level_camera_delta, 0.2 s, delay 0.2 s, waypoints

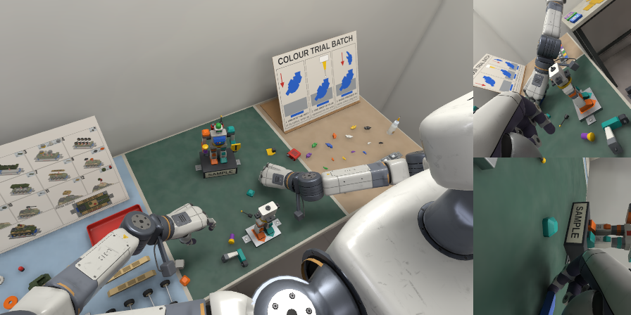R 172 947 655, 7 72 69, -99 0 10, 24, tips 15 19 125, 15 71 126, 6 44 75, -10 40 66, -21 39 60. L -52 808 365, 21 97 15, -79 26 -55, 27, tips 15 -18 124, 15 -76 125, 7 -44 74, -10 -40 66, -21 -39 59. Base. Camera 960, 4 79 61, 100 -5 0

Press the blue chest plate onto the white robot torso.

R500499500501500500485t501507499i501492498m500500496r500500496l501500496 L501500501500500500500t500501500i500499500m500500499l500500500 B500500501
